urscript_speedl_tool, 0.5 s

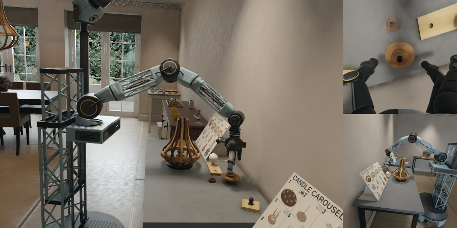R 373 572 1443, 0 100 0, 34 0 94, 117, tips 0 -71 176, 30 124 157, 0 69 178, -30 122 159. Base. Camera 674, 1 20 98, 100 -5 0

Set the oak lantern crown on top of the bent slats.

speedl(in_tool([0.000, 0.001, 0.039, 0.00, 0.00, 0.00]), a=5)
rq_move(58)
set_thumb([0.000, 0.000, 0.000])
set_index([0.000, 0.000, 0.000])
set_middle([0.000, 0.000, 0.000])
set_ring([0.000, 0.000, 0.000])
set_base([0.000, 0.000, 0.000])
